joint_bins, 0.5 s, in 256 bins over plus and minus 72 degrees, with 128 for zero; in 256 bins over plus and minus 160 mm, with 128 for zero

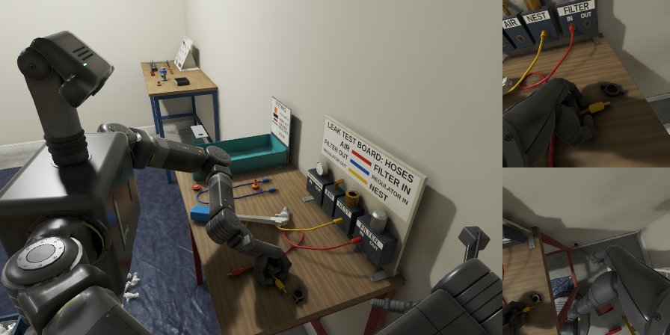R joints 90 50 -73 66 96 -87 56, 571 -306 1052, -30 62 -72, 74 -32 -59, 96, tips 15 -12 123, 21 106 124, 4 106 125, -13 107 122, -28 104 102. L joints 63 24 -93 116 15 -82 124, 425 -27 849, 14 -43 -89, -95 -31 0, 9, tips 18 -30 106, 18 -64 108, 7 -44 74, -10 -40 66, -21 -39 59. Torso joints 304. Base. Camera 258 -570 1549, 15 85 -51, 98 -18 0

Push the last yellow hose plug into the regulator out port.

128 128 128 128 128 128 128 255 128 128 128 128 128 128 128 128 128 128 128 128 128 128 128 128 128 128 127 128 129 128 5 128 124 128 129 132 128 128 128 128 128 128 128 128 128 128 128 128 128 128
